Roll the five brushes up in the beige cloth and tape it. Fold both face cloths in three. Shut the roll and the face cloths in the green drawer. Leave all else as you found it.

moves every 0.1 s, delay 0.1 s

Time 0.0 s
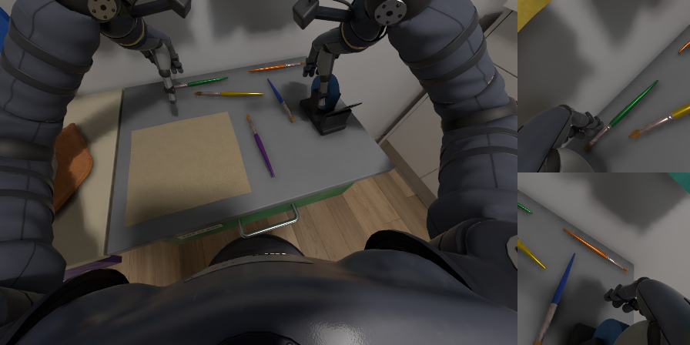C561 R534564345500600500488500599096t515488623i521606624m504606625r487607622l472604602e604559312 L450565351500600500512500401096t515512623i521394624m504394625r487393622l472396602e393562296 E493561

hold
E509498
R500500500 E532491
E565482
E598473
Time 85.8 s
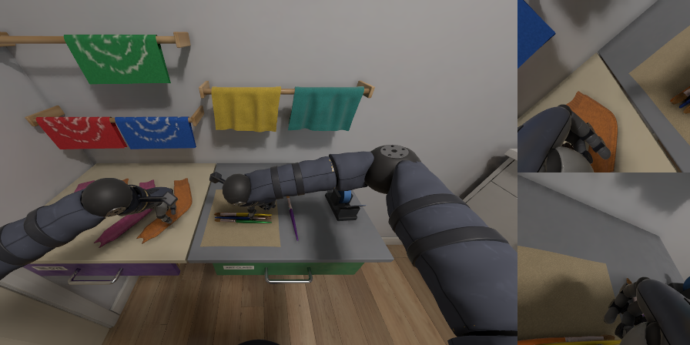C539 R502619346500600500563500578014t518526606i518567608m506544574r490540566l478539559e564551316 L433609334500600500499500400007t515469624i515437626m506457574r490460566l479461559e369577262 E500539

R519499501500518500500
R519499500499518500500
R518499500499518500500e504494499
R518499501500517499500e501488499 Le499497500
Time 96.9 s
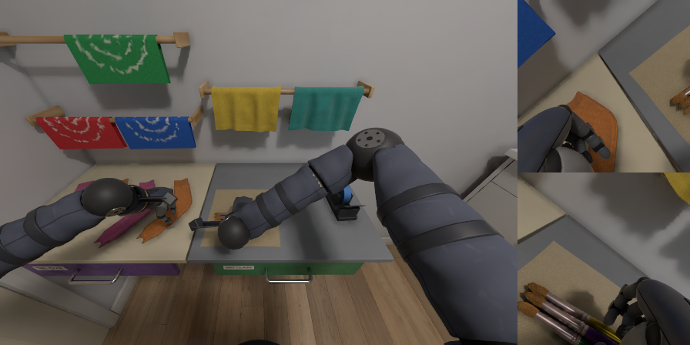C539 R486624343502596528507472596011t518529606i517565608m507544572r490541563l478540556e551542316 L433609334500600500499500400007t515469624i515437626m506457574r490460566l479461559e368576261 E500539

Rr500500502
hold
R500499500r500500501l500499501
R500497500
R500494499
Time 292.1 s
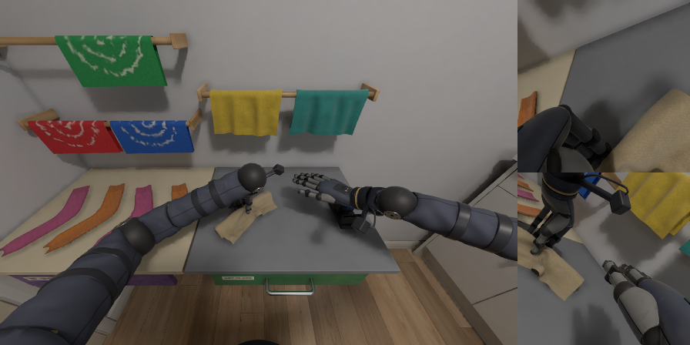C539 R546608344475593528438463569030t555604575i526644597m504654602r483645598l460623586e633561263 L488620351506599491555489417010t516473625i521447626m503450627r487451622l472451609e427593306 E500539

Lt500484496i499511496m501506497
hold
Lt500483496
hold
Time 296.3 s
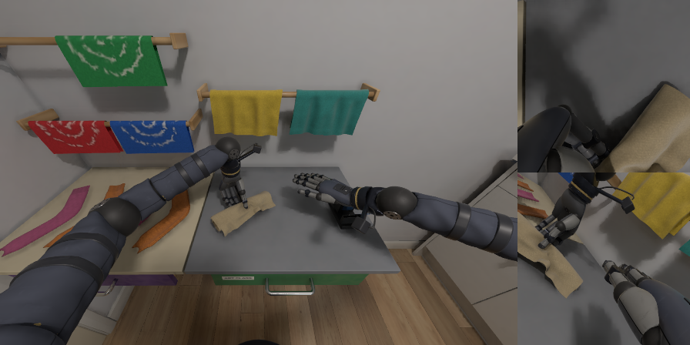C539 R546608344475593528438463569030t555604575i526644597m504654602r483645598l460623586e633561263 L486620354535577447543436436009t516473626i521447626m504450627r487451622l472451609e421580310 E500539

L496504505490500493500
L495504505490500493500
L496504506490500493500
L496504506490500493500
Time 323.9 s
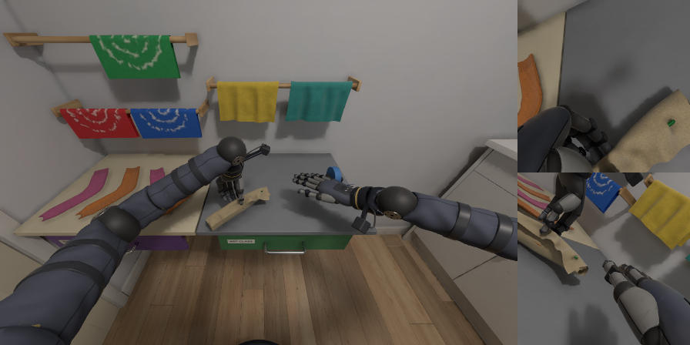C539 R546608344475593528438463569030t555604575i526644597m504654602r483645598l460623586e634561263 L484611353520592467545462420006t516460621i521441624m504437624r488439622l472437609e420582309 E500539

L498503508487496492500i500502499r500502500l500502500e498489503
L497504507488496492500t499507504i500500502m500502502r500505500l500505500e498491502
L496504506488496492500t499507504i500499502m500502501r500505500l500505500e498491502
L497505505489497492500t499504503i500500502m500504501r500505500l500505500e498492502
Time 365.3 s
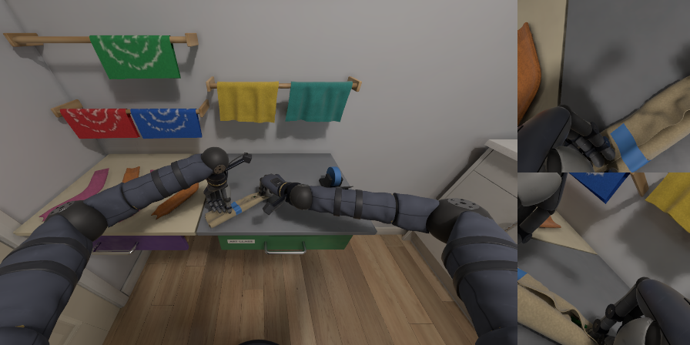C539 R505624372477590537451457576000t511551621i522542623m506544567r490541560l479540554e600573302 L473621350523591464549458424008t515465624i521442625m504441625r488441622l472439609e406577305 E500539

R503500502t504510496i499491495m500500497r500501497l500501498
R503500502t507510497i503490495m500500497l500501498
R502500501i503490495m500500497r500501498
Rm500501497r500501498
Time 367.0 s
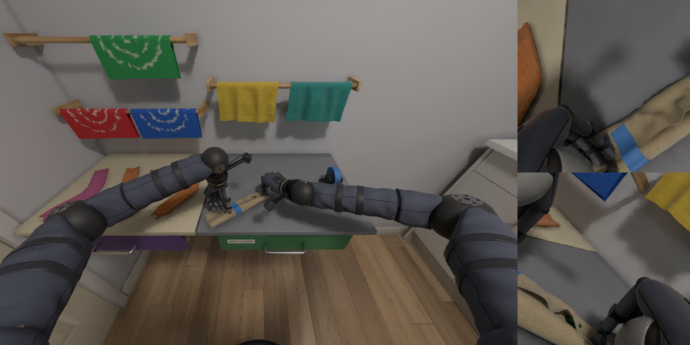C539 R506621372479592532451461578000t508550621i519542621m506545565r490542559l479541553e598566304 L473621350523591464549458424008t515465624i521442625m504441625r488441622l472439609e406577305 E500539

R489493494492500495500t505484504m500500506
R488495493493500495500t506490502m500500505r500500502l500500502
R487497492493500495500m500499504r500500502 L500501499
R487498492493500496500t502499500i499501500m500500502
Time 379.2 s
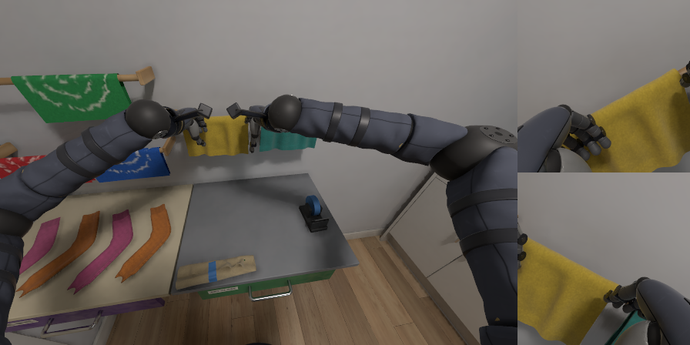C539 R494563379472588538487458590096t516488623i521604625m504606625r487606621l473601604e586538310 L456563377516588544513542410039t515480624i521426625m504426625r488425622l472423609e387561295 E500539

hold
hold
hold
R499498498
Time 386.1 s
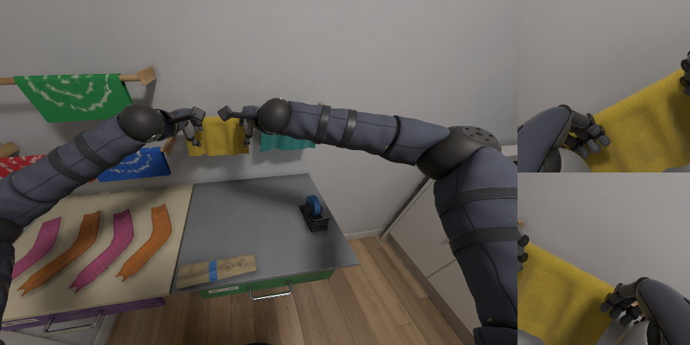C539 R488563381471587541488454588061t515510624i521585625m504585626r487583621l473582609e581539311 L452563377516587547513546412045t514483624i521423625m504423625r488423622l472420609e384562291 E500539

R488501503t500508499i500497500m500499499r500497500l500498500 L491501501502500500500
R490501503502500501500t500498500i500499500l500499500 L492500502502500500500
R493500502502500501500t500504499i500495499m500496500 L494500501502500500500
R495500501t500499500i500498500 L496500501
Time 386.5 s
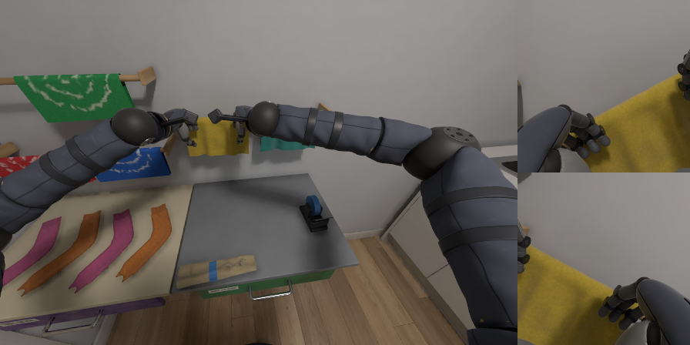C539 R483564383471585544488451586049t515516624i521578625m504581625r487578621l473580609e576541313 L448564378516585550512549414045t514483624i521423625m504423625r488423622l472420609e381563288 E500539

Rt500504500i500498500m500500501
Rt501510499i500495500m500499500
Rt500499500i500501500m500498500
hold
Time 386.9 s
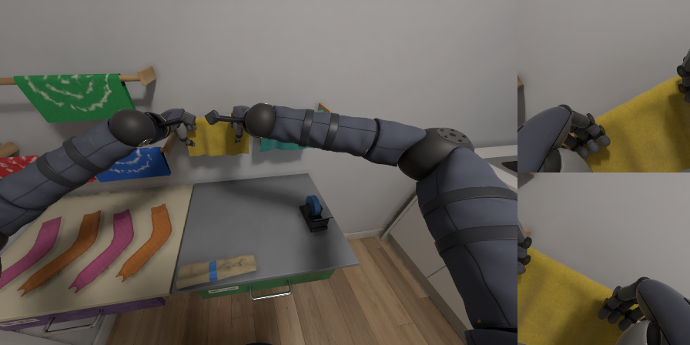C539 R482564383471585545488450586039t516523624i521574625m504579625r487578621l473580609e575541313 L447564378516585551512550414045t514483624i521423625m504423625r488423622l472420609e381564287 E500539

hold
hold
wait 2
R500499501 L500500501
R500499503 L500500503
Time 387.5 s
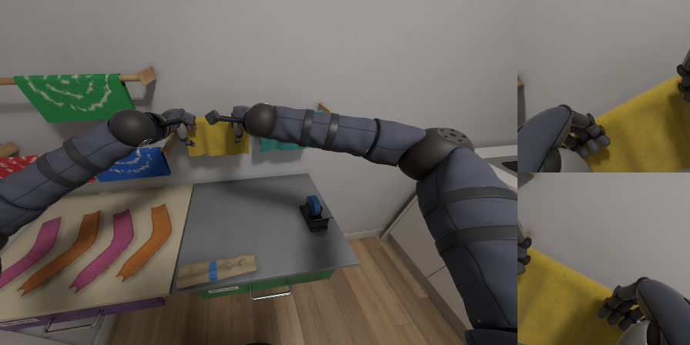C539 R482564383471585545488450586046t515517624i521577625m504577625r487578621l473580609e575541313 L447564378516585551512550414045t514483624i521423625m504423625r488423622l472420609e381564287 E500539

R499500506e497497500 L499500505
R498500508 L499500507
R498499508 L499499508
R499499508 L499499508
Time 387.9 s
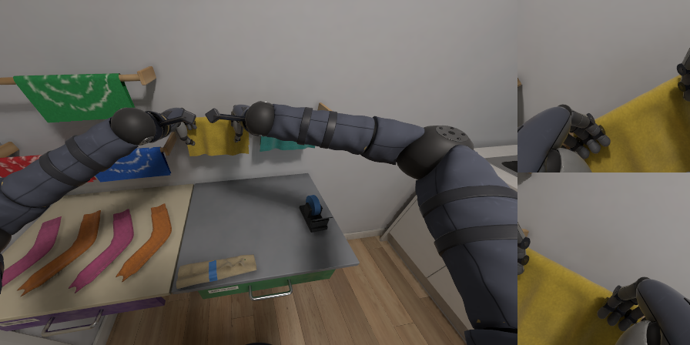C539 R481563386471585545488450586046t515517624i521577625m504577625r487578621l473580609e574540313 L447563381516585551512549414045t514483624i521423625m504423625r488423622l472420609e382564289 E500539

R500500506 L500499507
R500499504 L500499505
R500499503 L499498503
R499499503 L499498502
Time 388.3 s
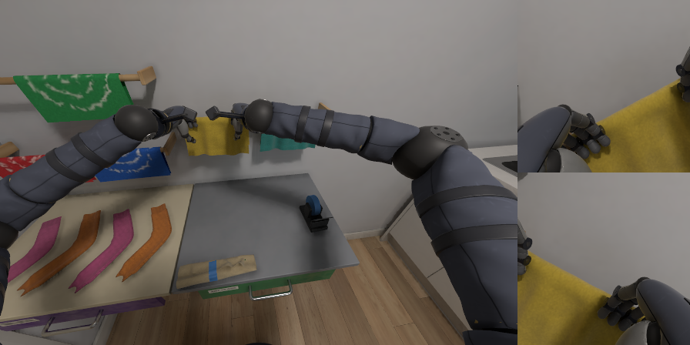C539 R481563388471585545488450586046t515517624i521577625m504577625r487578621l473580609e573540314 L446563384516585551512550414045t514483624i521423625m504424625r488423622l472420609e383564290 E500539

L500499502
R500500502 L500500502
L500501502m500498500
Rm500501501
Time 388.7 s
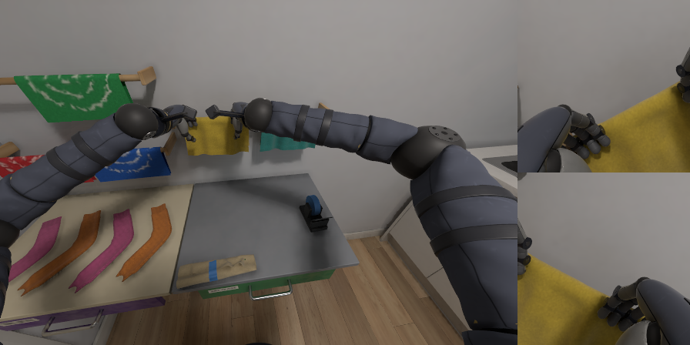C539 R481563389471584545488450586045t515517624i521577625m504576625r487577621l473580609e572540314 L446563384516584551512550414045t514483624i521423625m504424625r488423622l472420609e383564290 E500539

Lr500499500
Rm500502501
Rr501501501 Lm500497501
hold
Lr500498500
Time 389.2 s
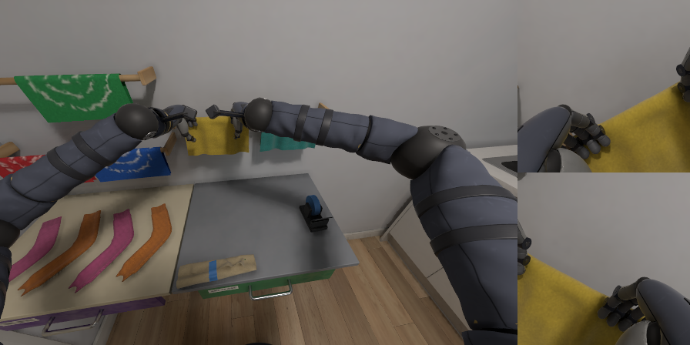C539 R481563389471584545488450586045t515517624i521577625m504576626r488578622l473580609e572540314 L446563384516584551512550414045t514483624i521423625m504423625r488423622l472420609e383564290 E500539

R500501502500500500500
hold
Rm500502500r499501500
R500500501 L500500502
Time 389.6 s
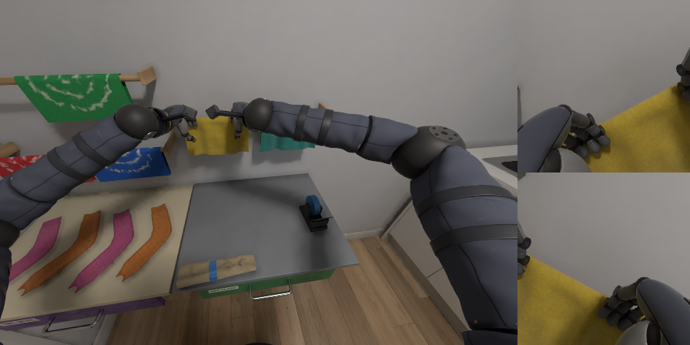C539 R481563389471584545488450586045t515517624i521577625m504576626r488578622l473580609e572540314 L446563384516584551512550414045t514483624i521423625m504423625r488422621l472420609e383564290 E500539

R500499502m500503500 L500499502
R500497502r500501499 L500497502
R499495502 L500496502
R499495502 L500495502
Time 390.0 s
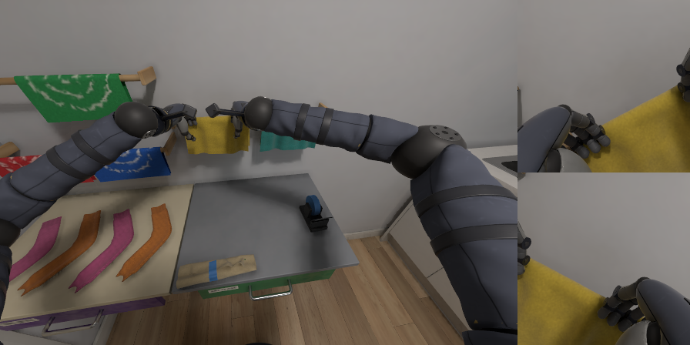C539 R481561389471584545488450586046t515517624i521577625m504577625r488577621l473580609e572540314 L446561385516584551512550414045t514483624i521423625m504422625r488422621l472420609e383563291 E500539

R500495502 L499495502
R500495503 L499495503
R499495503 L500495503
R499496503r500500501 L500496504
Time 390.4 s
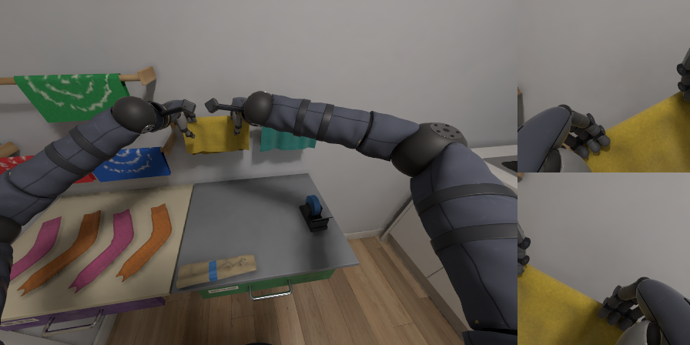C539 R481559390471584545488450586046t515517624i521577625m504578625r488578621l473580609e571539314 L446559385516585551512550414046t514483624i521423625m504422626r488422621l472420609e384562291 E500539

R500496504 L499496505
R500497505 L499497505
R499498506m500501500 L500498505m500499500e502495502
R499498506 L500499506
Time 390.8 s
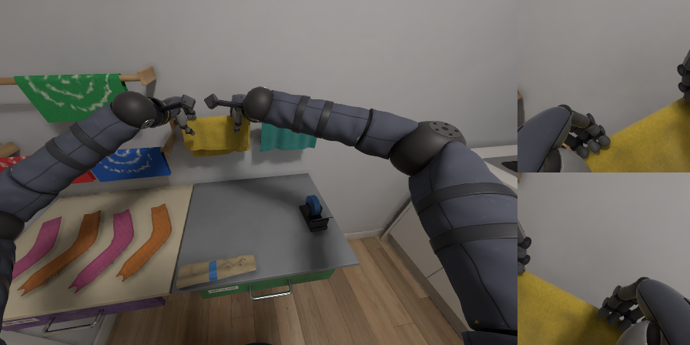C539 R480558392471584545488450586046t515517624i521577625m504578625r488577622l473580609e570538314 L446558387516585551512550414046t514483624i521423625m504422625r488422621l472420609e385561292 E500539

R499499506 L499499506
R499501505m500499500r500501500 L499500505r500500501
R499501505 L499500505m499500500
Lm500501500
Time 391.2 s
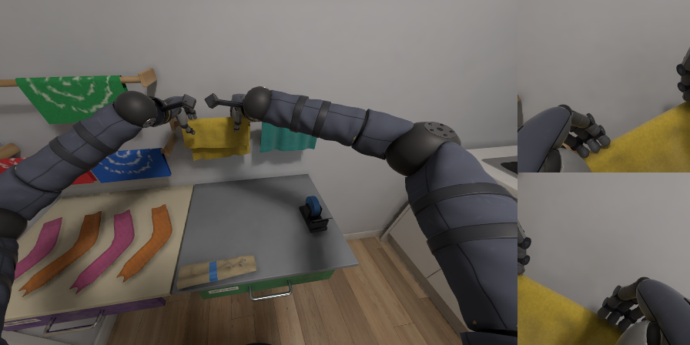C539 R480558394471584545488450586046t515517624i521577625m504578625r488578622l473580609e569539314 L445558389516585551512550414046t514483624i521423625m504422625r488421622l472420609e385561293 E500539

R500500501m500499500 Lm500501500r500501500
hold
Lm500501500
Lm500502500r499501499
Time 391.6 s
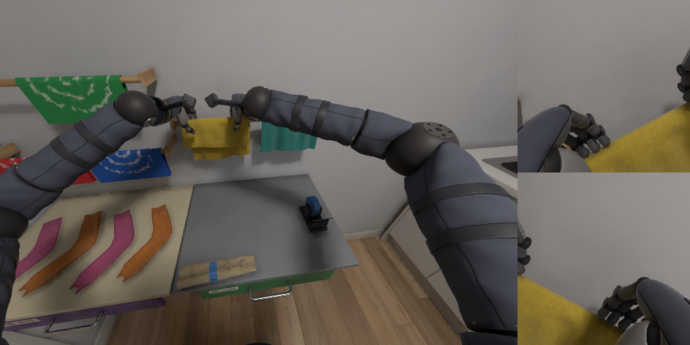C539 R480558394471584545488450586046t515517624i521577625m504578625r488578622l473580609e569539314 L445558389516584551512550414046t514483624i521423625m504422625r488422622l472420609e386561293 E500539

Rm500499500
Lr500501499
Rr500499500
Rm500499500 Lm500502500r500501500
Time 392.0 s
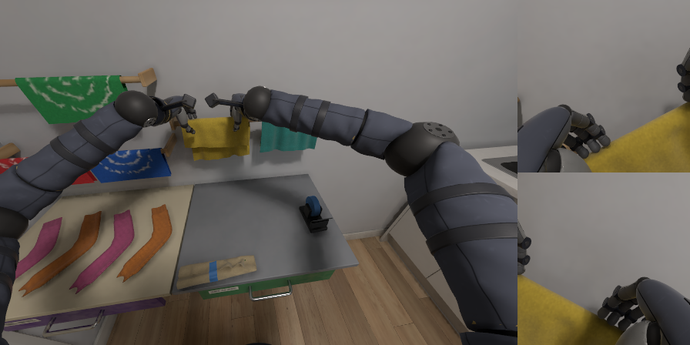C539 R480558394471584545488450586046t515517624i521577625m504578625r488578622l473580609e569539314 L445558389516584551512550414046t514483624i521423625m504422625r487422621l472420609e386561293 E500539

Lr500501500
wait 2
Lm500503499
hold
L501500501
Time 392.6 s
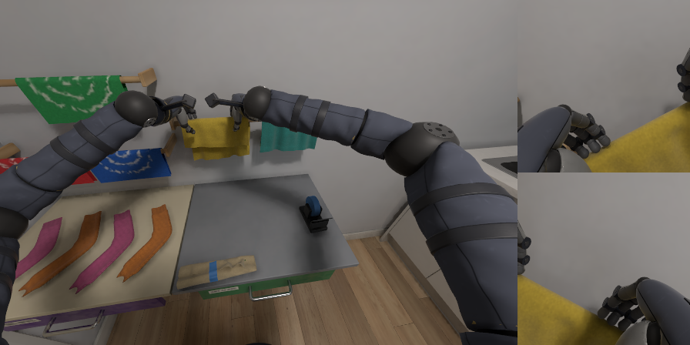C539 R480558394471584545488450586046t515517624i521577625m504577625r488578622l473580609e569539314 L445558389516584551512550414046t514483624i521423625m504422625r487422621l472420609e385561293 E500539

R500501501r500499499 L500499502
R500501503 L500498503
R499501504m500499500 L500498504
R499501504 L500500505
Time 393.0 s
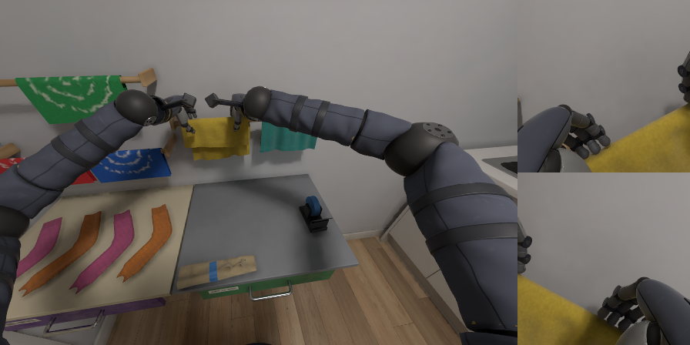C539 R480558395471584545488450586046t515517624i521577625m504577625r488577621l473580609e568539314 L445558390516585551512550414045t514483624i521423625m504425625r487423621l472420609e386561294 E500539

R499502504 L499501505m500499500r500499500
R500502504r500500501 L499502504m500498500
R500502504 L500503503
R500502503 L500504502
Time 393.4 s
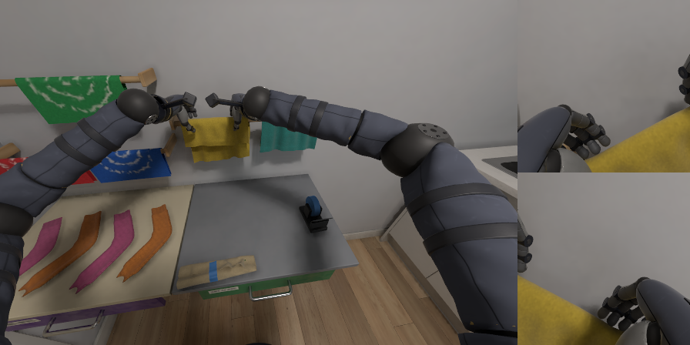C539 R480559397471584545488450586045t515517624i521577625m504577625r488577621l473580609e567540315 L445558392516585551512550414045t514483624i521423625m504424625r487422621l472420609e387562294 E500539

R499502502 L500503501
L500502501
hold
hold
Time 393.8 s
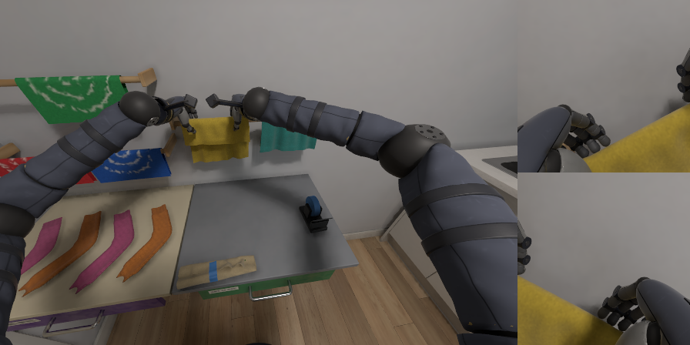C539 R480559397471584545488450586046t515517624i521577625m504577625r488578622l473580609e567540315 L445559393516585551512550414045t514483624i521423625m504423625r487422621l472420609e387562294 E500539

hold
hold
Rr500500499
Rm500500499
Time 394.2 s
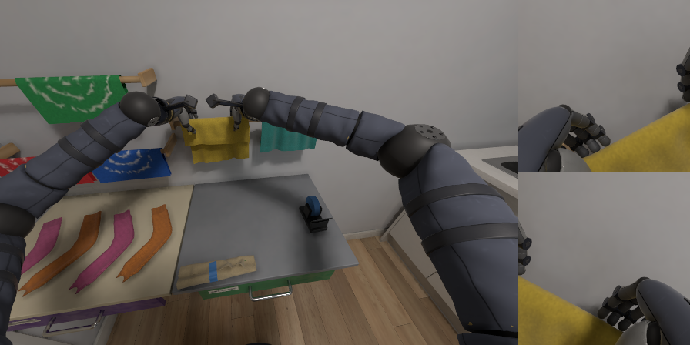C539 R480559397471584545488450586046t515517624i521577625m504577625r488578622l473580609e567540315 L445559393516585551512550414045t514483624i521423625m504423625r487422621l472420609e387562294 E500539

hold
hold
Rr500500501
Rm500499500
hold
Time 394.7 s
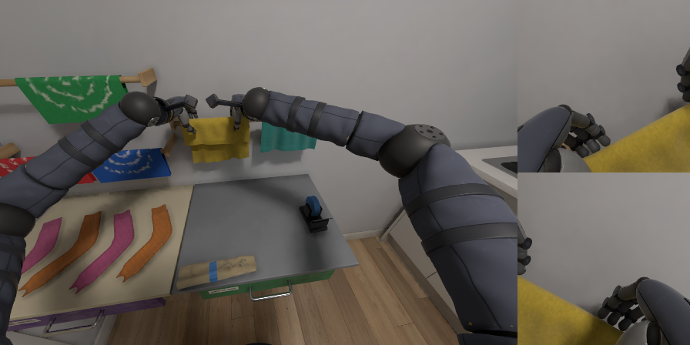C539 R480559397471584545488450586046t515517624i521577625m504578625r488578622l473580609e567540315 L445559393516585551512550414045t514483624i521423625m504423625r487422621l472420609e387562294 E500539

Rm500499501
hold
R500500500t500505500i500496500m500495500r500495500l500495500 Lt501495500i500505500m500504500r500505500l500505500
R500501502 L500501502
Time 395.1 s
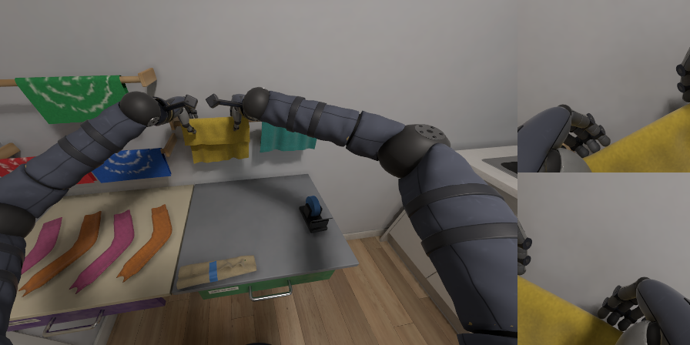C539 R480559397471584545488450586044t515517624i521577625m504577626r488577622l473579609e567540315 L445559393516585551512550414044t515482624i521424625m504423625r487423621l472422609e387562294 E500539

R500502504i500495500m500494500r500494500l500495500 L499501504i500505500m500504500
R500503506t500503500i500496500m500495500r500494500l500495500 L499503505t500496500i500505500m500504500r500505500l500505500
R499503507t500503500i500496500m500495500r500494500l500495500 L499503506i500505500m500504500
R499503506t500503500i500496500m500494499r500494499l500495500 L499502506t500497500i500506500m500504500r500505500l500505500
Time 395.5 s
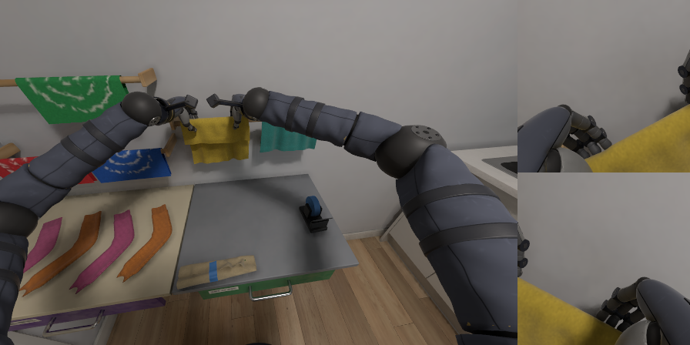C539 R479560400471584545488450586034t515522624i521571625m504571626r488571622l472572609e565541315 L445560395516585551512550414033t515477624i521430626m504428625r487429621l472428609e388562295 E500539

R499501504t500503500i500496500m500495500r500494499l500495500 L499502504t500497500i500506499m500504500r500505500l500505500
Rt500503500i500496500m500495500r500494500l500495500 L500500502t500497500i500506499m500504500r500504500l500505500
Rt500504500i500496500m500495500r500495500l500495500 Lt500496500i500505500m500504500r500505500l500505500
Rt500504500i500495500m500495500r500495500l500495500 Lt500496500m500504500r500505500l500506500
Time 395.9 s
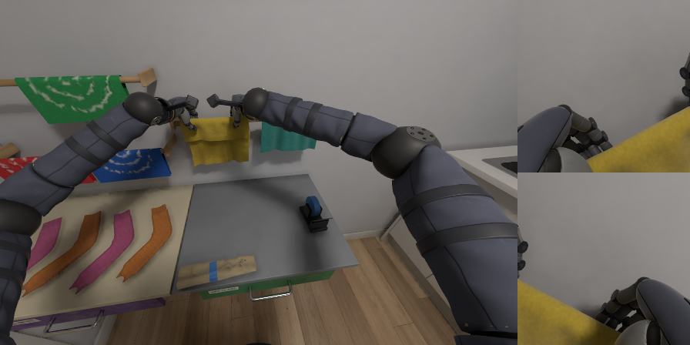C539 R479560401471584545488450586025t515526624i521566625m504565626r487565622l472566609e564541315 L444560396516585551512550414025t515474624i521434625m504433625r487434621l472434609e388562295 E500539

Rt500504500i500495500m500494500r500494499l500495500 L501500499t500496500i500505500m500504500r500505500l500506500
Rt500505500i500495500m500494500r500494499l500494500 Lt500496500i500507499m500504500r500505500l501506500
Ri500494500m500493499r500493499l500494500 Lt500495500i500508499m500505500r501506500
Rt500502500i500493500m500492499l501493499 L501501498500500500500t500496500i500503499m500505500r501506499l501502499
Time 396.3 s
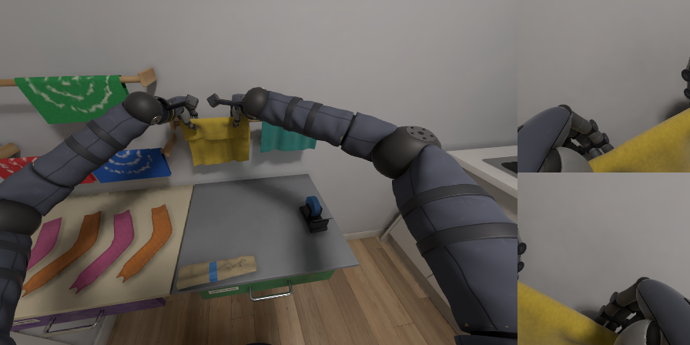C539 R479560401471584545488450586021t515526625i521563626m504562627r487562623l472562610e565541315 L444560396516584551512550414021t515473625i522437626m504437626r487437622l472437610e388562295 E500539

Ri500492499m500497498r501498499l501498499 Lt500498499m500506500r501507499
Rt500506499i500495499m500496498r501497499l501497499 Lm500506499r500503499
Rt501512498i499493498m500495498r501497499 Lm500507499
Rt501516496i499491497m501493498r500497499l501498499 Lt500493499i499503499m501503498r500503499l500501500
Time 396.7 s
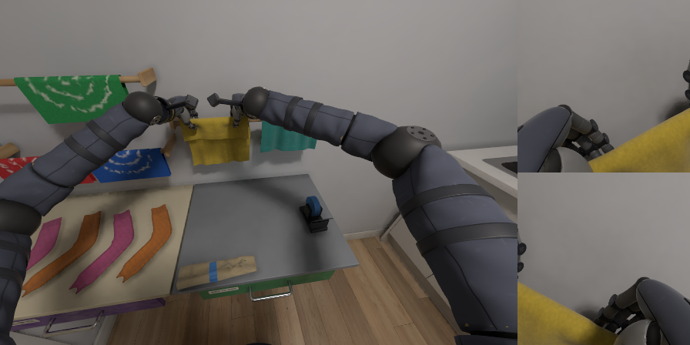C539 R479560401471584545488450586021t515526625i521562627m503561627r487561623l472561610e565541315 L444560396516584551512550414021t515474625i522437626m503439627r487438623l472437609e388562295 E500539

Rt501517495i499490496r500496498 Lt500489498i499506499m501504498
Lt501485497i499508498m501505497
Rm500493497l500498500 Lr501504498
Rt501516496r501497499l500499500
Lt501486496
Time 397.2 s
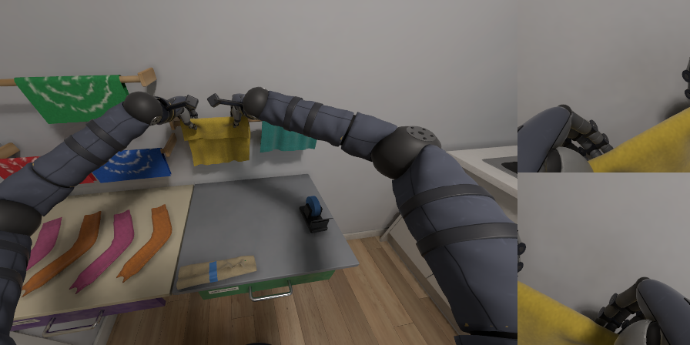C539 R479560401471584545488450586019t515527625i521562626m504561627r487561622l472562610e565541315 L444560396516584551512550414019t515472625i521437626m504438626r487438622l472436610e388562295 E500539

Ri500490497l501498499 Lr500503499
Rt501515496 Lt501487497
Rt501514497r500497499 L501499497t501488497
R501499496l500499500 Li500507498
R501498495i499491498 L501498496
R501497495 L501497496
R501496495 L502496495t501489497
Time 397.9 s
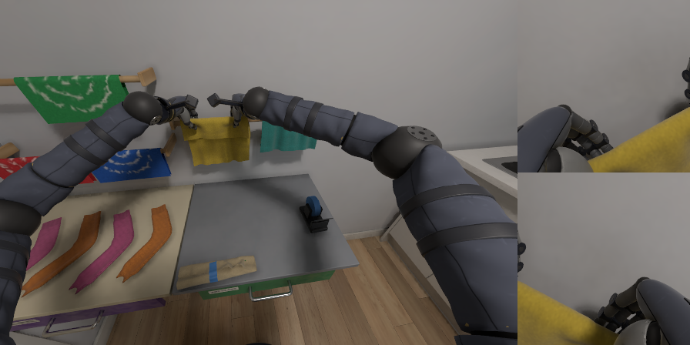C539 R479560401471585545488450586020t515527625i521562627m504561627r487562622l472563609e565541314 L444560396516585551512550414019t515472625i521437626m504438626r487438622l472436610e388562295 E500539

R501495494t501513497 L502495494
L502494494
R501494493 L502493493
R501493493 L502492493
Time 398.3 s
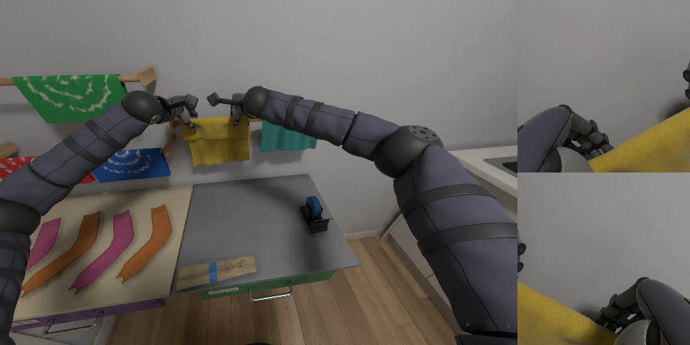C539 R479560400471585544488451586020t515527625i521562627m504561627r487562622l472563610e565540314 L444560395516585551512549414019t515472625i521437626m504438626r487437622l472436610e388562294 E500539

R501492492 L502491492
R501491492
R501491492 L502490492
R501490491
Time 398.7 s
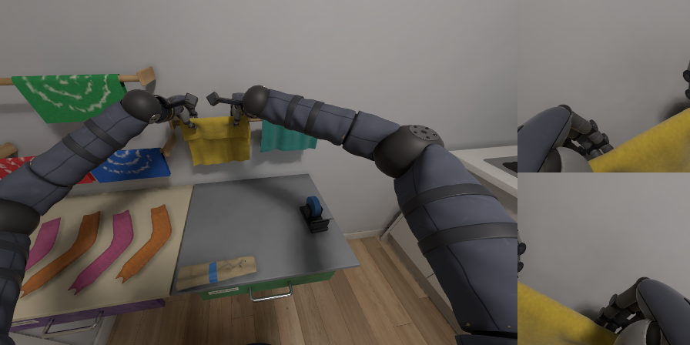C539 R479560400471585544488451586020t515527625i521562627m504561627r487562622l472563610e565540313 L445560395516585550512549414020t515472625i521437626m504438626r487437622l472436610e388562294 E500539

Lm500506498
L502492492
hold
hold
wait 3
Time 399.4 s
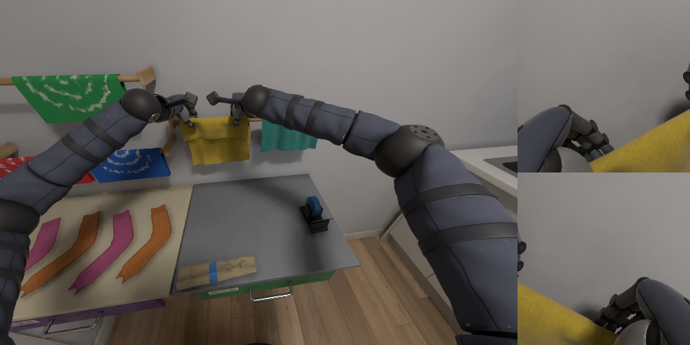C539 R479559400471585544488451586020t515527625i521562627m504562627r487563623l472562609e565540313 L445559395516585551512549414020t515472625i521437626m504437627r487437623l472437610e388561294 E500539

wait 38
Rt501513497i500492497m500493497 Li500506498m500506497
Rt501509498i500495498m500496498r500498499l500501500 Lt500493499i500503499m500503498r501501499l500500499
Rt500505499i500500499m501501498r500501499l500503500 Lt500497499i500500499m500500498r501499499l500497500
Rt500503499i500502499m501502498r500502499l500504500 Lt500498500i500499500m500499499r500499499
Lm500500499r500499499l500497500
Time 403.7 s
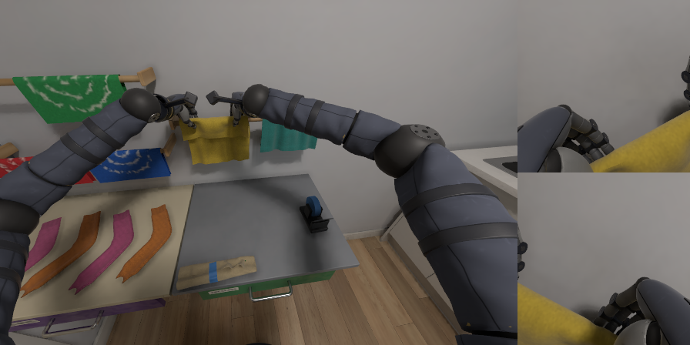C539 R479558400471584545488450586021t515528625i521564626m504565626r487565622l472565610e565540314 L445558395516585551512550414021t515471624i521436625m504435626r488435622l472434609e388561295 E500539

Rm500499498r501499499 Lt500499500m500501498
Rr501499499 Lr500501499
Rm500498499 Lm501503498r500502499
hold
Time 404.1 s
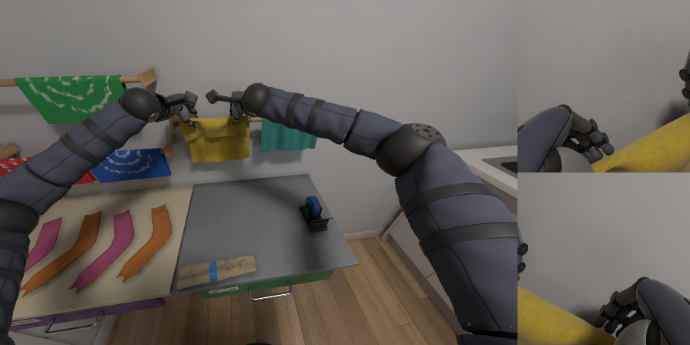C539 R479558399471584545488450586020t515530624i521564625m504565625r488565621l472567610e565540315 L445558395516584551512550414020t515470624i521436626m504434625r487434621l472433609e388561295 E500539

Lr500502500
hold
Rm500498500 Lm500503500
Lr500502500
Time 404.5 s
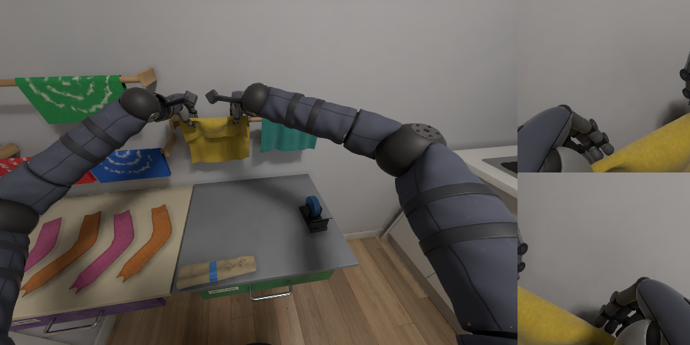C539 R479558399471584545488450586020t515530624i521565625m504565625r488565621l472567610e565540315 L445558395516584551512550414020t515470624i521436626m504434625r487434622l472433609e388561295 E500539

Lm500504499
hold
Rm500498500 Lr500503500
L500500499m499504499
Rr499499501
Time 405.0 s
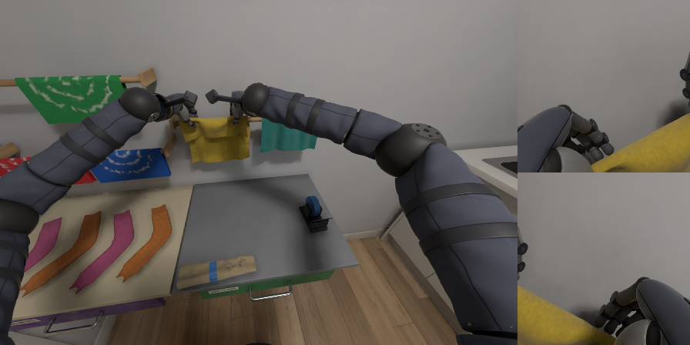C539 R479557399471584545488450586020t515530624i521565625m504565625r488565621l472567610e565540315 L445558395516584551512550414020t515470624i521436626m504435625r487435622l472433609e388561295 E500539

Lr501502499
hold
Rm500498499
Lr500503499
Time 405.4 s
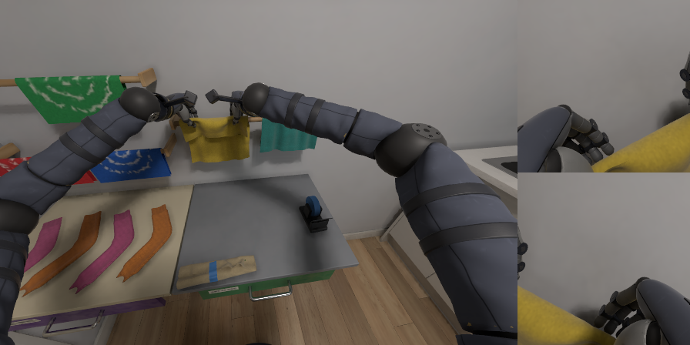C539 R479557399471584545488450586020t515530624i521565625m504564625r487565622l472567610e565540315 L445557395516584551512550414020t515470624i521436626m503435626r488435622l472433609e388561295 E500539

Rr501499499
Lm501504498
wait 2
R500500500t500496500i500503500m500502500r500504500l500504500 L500501500t500504500i500497500m500500499r500499499l500497500
R500500501 L500501501r500498499
R500500502m499503500r500504500 L500500502m500499499r500497499
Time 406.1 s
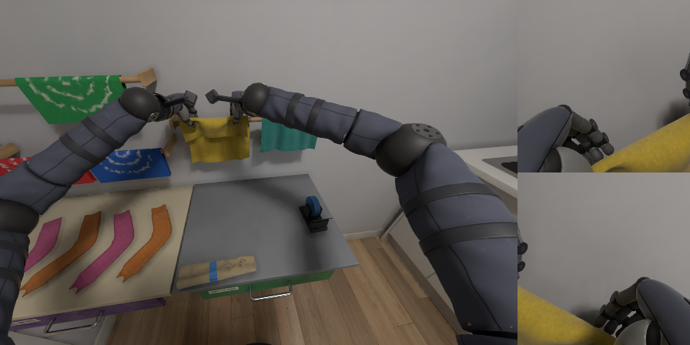C539 R479557400471584545488450586021t515529624i521565625m504565625r488565621l472568610e565540315 L445558395516584551512550414021t515471624i521435626m504435625r488435621l472432609e388561295 E500539

R500499502r500501500 L500500502l500499500
Rm500501500 Lm500499500r500498501
R500499500 Lm500498501
hold
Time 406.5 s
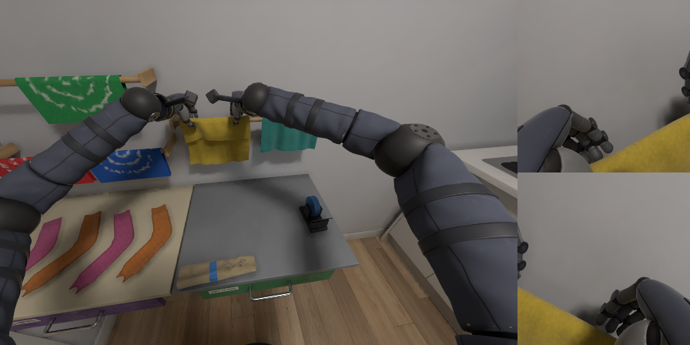C539 R479558400471585545488450586027t515526624i521567625m504568625r488569621l473570609e565540315 L445558396516585551512550414026t515474624i521433626m504434624r488432621l473430609e388561296 E500539

hold
R500500501498500500500 L500500501498500500500
R500500502496500499500 L500500501496500499500
R500499502495500499500 L500500502495500499500
